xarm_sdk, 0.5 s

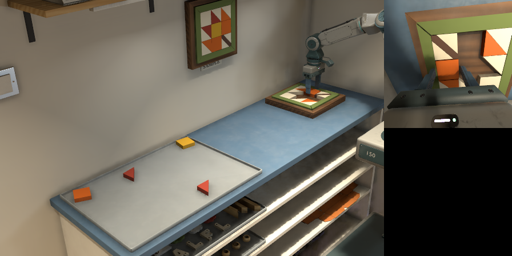R -175 -551 49, 0 1 -100, 100 0 0, 63. Base. Camera 1655 634 918, -60 -67 -44, -73 68 -5
arm.set_servo_cartesian([-174.6, -550.7, 48.7, 179.8, -0.7, 90.3])
arm.set_gripper_position(483)
base.move(0.0, 0.0, 0.0)

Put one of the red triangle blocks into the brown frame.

arm.set_servo_cartesian([-164.8, -552.1, 68.5, 179.7, -0.7, 89.8])
arm.set_gripper_position(484)
